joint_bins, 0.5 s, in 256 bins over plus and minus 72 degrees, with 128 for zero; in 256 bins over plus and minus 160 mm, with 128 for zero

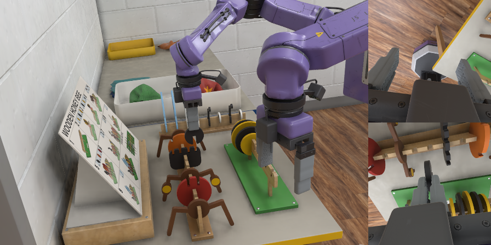R joints 124 44 46 87 -39 -87 74, 563 -291 207, 1 0 -100, -31 -95 0, 8. L joints 136 6 26 72 1 -84 48, 591 141 288, 0 0 -100, 0 -100 0, 94. Torso joints 715. Base. Camera 982 625 688, -36 -83 -42, -90 43 -10

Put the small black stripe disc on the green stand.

158 171 112 169 114 110 142 1 128 128 128 128 128 128 128 255 128 128 128 128
